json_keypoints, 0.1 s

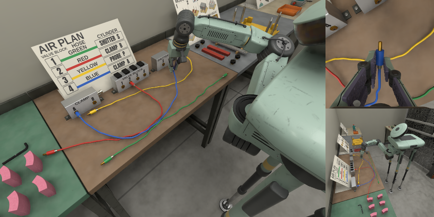R 681 -131 107, 28 -5 -96, -46 -88 -9, 13. Base. Camera 167 397 608, 51 -44 -74, -68 -74 -2
{"arm": {"points": [646.7, -124.8, 221.6, 688.4, -116.5, 108.2, 673.0, -145.7, 105.3]}, "base": [0.0, 0.0, 0.000]}

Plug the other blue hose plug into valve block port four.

{"arm": {"points": [670.9, -113.7, 223.8, 700.7, -103.1, 107.6, 693.7, -122.0, 105.8]}}
